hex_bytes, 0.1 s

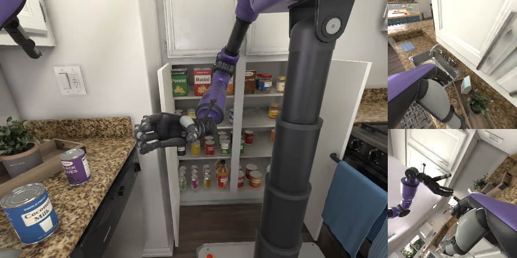R -83 232 521, 5 -15 -99, -97 -23 -2, 108, tips 27 16 218, 37 148 219, 7 152 219, -22 149 213, -48 153 191. L -454 22 444, -39 79 47, 38 -32 87, 168, tips 26 19 216, 37 -182 218, 7 -183 219, -22 -184 213, -49 -181 180. Camera 1301, -1 39 92, 100 3 0

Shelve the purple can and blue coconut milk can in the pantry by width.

80C81A77872280D84C64A8017DC800800813800800800800800800800800800800800800800800800800000800800800800800800800800800800800800800800800
